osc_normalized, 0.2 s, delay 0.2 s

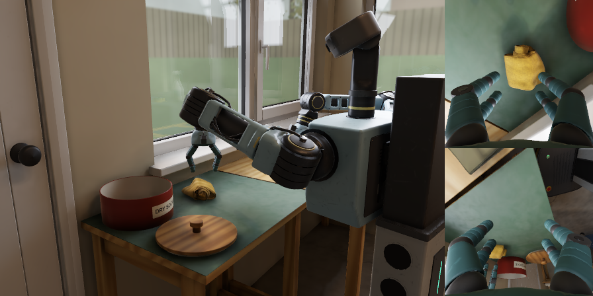R 365 -136 121, 10 36 -93, -96 29 1, 80, tips 18 -48 131, 19 48 131, -19 48 131, -19 -48 131. L 565 90 108, -1 0 -100, 61 79 0, 60, tips 18 38 131, 19 -38 131, -19 -38 131, -19 38 131. Base. Camera -380 834 466, 73 -64 -24, -66 -75 -1

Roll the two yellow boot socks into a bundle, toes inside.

[0.000, 0.000, 0.000, 0.000, 0.000, 0.000, -0.45, 0.000, 0.000, 0.000, 0.000, 0.000, 0.000, 0.000, 0.000, 0.000, 0.000, 0.000, 0.000, 0.002, 0.010, -0.029, 0.000, 0.000, 0.022, -0.34, 0.000, 0.017, 0.000, 0.000, -0.018, 0.000, 0.000, -0.024, 0.000, 0.000, 0.024, 0.000, 0.000, 0.000, 0.000]
